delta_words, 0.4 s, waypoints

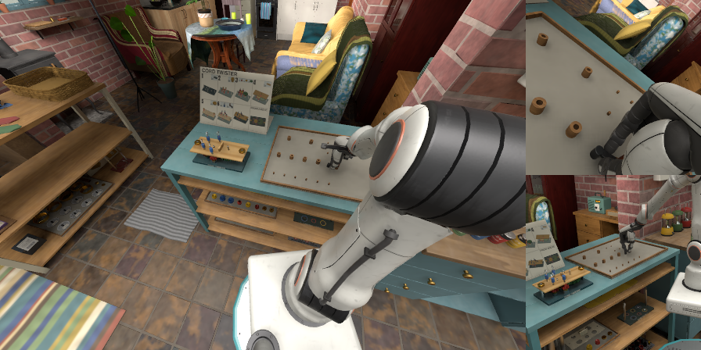R 331 609 557, 1 100 4, 25 -4 97, 0, tips 22 51 176, 23 80 178, 9 62 94, -14 58 83, -30 58 75. Base. Head -6 51. Camera 645, 0 78 62, 100 0 0

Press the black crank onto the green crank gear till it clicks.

R left 1 down 1t501508498i501492497m500501496r499502496l500501498 B500500500 E500500
